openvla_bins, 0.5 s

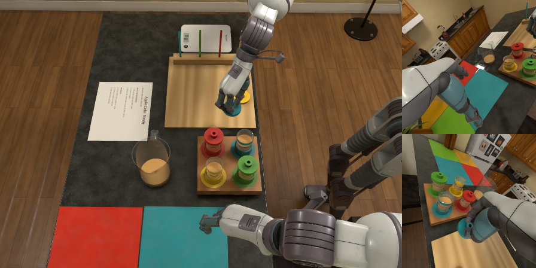R 112 -103 1241, 5 54 84, -71 61 -35, 15, tips 22 42 152, 30 76 154, 6 78 154. L 87 235 835, 0 54 84, 90 36 -23, 119, tips 21 14 152, 30 -130 154, 6 -130 154. Base. Camera 1125, 1 -54 -84

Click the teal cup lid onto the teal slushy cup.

148 170 51 129 135 122 0 128 128 128 128 128 128 128 128 128 128 128 128 128 128 128 255 128 128 128 128 128 128 128 128 128 128 128 128
